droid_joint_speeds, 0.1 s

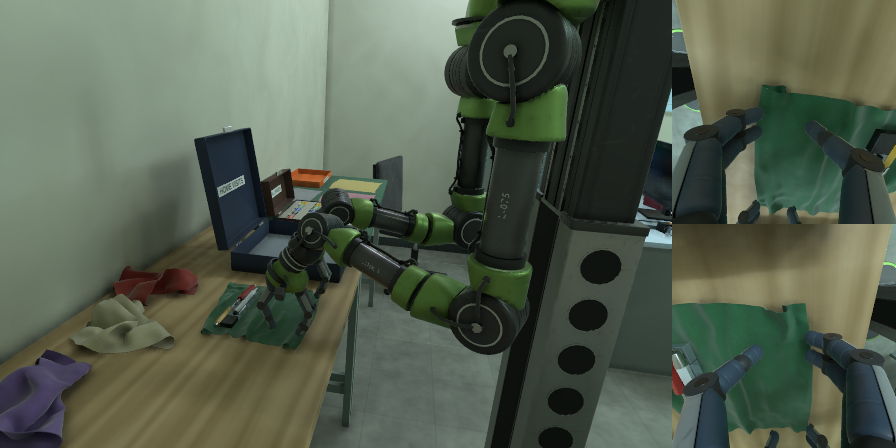R joints -22 -9 115 -14 -68 -157, 445 -102 858, 0 1 -100, -100 0 0, 46, tips 0 -32 145, 12 31 147, -12 31 147. L joints -27 -8 113 -18 -69 -152, 445 72 858, 0 -1 -100, 100 1 0, 46, tips 0 32 146, 12 -30 147, -12 -31 147. Torso joints 663. Base. Camera 219 847 1356, 15 -94 -31, -98 -18 5

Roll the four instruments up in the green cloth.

[0.00, -0.02, -0.07, -0.01, 0.10, 0.02, 0.64, 0.000, 0.000, 0.000, 0.000, 0.000, 0.000, 0.000, 0.000, 0.000, -0.06, -0.01, -0.12, -0.11, 0.07, 0.16, 0.63, 0.000, 0.000, 0.000, 0.000, 0.000, 0.000, 0.000, 0.000, 0.000, 0.000, 0.000, 0.000, 0.00]
